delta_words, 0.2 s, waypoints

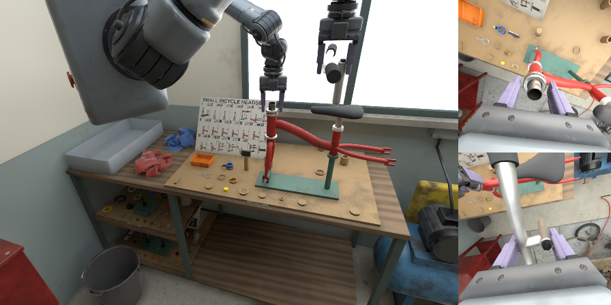R 274 159 696, 1 100 0, 95 -1 -33, 61. L 143 337 899, 0 100 0, 99 0 -13, 55. Base. Camera 698, -3 50 86, 100 6 0

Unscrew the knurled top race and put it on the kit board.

R up 2 tipaway 0 close 10 L right 1 cw 26 B500500500
